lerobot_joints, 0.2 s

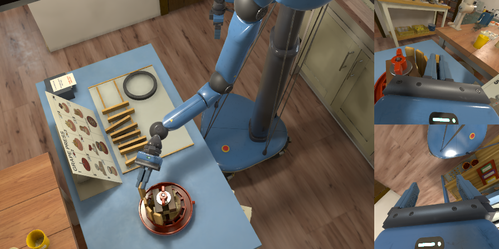R joints 0 -43 132 0 -89 0, 176 -215 909, 0 0 -100, 0 100 0, 94. L joints 40 10 74 -73 -37 -99, 445 686 981, 23 94 -27, 97 -24 2, 10. Torso joints 802. Base. Camera 206 1213 2355, 5 -51 -86, -100 -7 -2
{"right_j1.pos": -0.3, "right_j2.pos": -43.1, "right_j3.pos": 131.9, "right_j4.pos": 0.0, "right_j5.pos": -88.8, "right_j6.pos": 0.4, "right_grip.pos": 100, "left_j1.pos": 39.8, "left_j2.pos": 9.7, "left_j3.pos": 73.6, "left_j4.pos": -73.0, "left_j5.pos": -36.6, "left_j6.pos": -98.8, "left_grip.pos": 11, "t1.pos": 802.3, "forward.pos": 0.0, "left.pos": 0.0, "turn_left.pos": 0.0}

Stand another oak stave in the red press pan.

{"right_j1.pos": -0.3, "right_j2.pos": -43.1, "right_j3.pos": 131.9, "right_j4.pos": 0.0, "right_j5.pos": -88.8, "right_j6.pos": 0.3, "right_grip.pos": 100, "left_j1.pos": 39.8, "left_j2.pos": 10.2, "left_j3.pos": 72.4, "left_j4.pos": -74.2, "left_j5.pos": -36.4, "left_j6.pos": -98.5, "left_grip.pos": 0, "t1.pos": 802.3, "forward.pos": 0.0, "left.pos": 0.0, "turn_left.pos": 0.0}
